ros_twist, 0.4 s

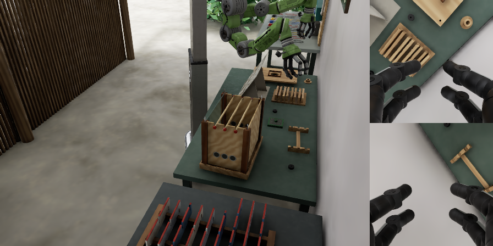R 332 -664 406, 26 -51 -82, -39 72 -57, 46, tips 18 -31 147, 18 31 147, -18 31 147, -18 -31 147. L 591 -65 399, 0 0 -100, 95 32 0, 26, tips 18 22 147, 18 -21 147, -18 -21 147, -18 21 147. Base. Camera -282 -2128 1085, 2 84 -54, 100 -5 -4

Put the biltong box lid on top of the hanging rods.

right_twist: {linear: {x: -0.001, y: 0.001, z: 0.001}, angular: {x: 0.00, y: 0.00, z: 0.00}}
right_gripper: {position: 0.046}
right_thumb: {thumb_x: 0.000, thumb_y: 0.000, thumb_z: 0.000}
right_index: {index_x: 0.000, index_y: 0.000, index_z: 0.000}
right_middle: {middle_x: 0.000, middle_y: 0.000, middle_z: 0.000}
right_ring: {ring_x: 0.000, ring_y: 0.000, ring_z: 0.000}
left_twist: {linear: {x: 0.000, y: 0.002, z: 0.000}, angular: {x: 0.00, y: 0.00, z: 0.00}}
left_gripper: {position: 0.027}
left_thumb: {thumb_x: 0.000, thumb_y: 0.000, thumb_z: 0.000}
left_index: {index_x: 0.000, index_y: 0.000, index_z: 0.000}
left_middle: {middle_x: 0.000, middle_y: 0.000, middle_z: 0.000}
left_ring: {ring_x: 0.000, ring_y: 0.000, ring_z: 0.000}
cmd_vel: {linear: {x: 0.085, y: 0.149}, angular: {z: 0.284}}
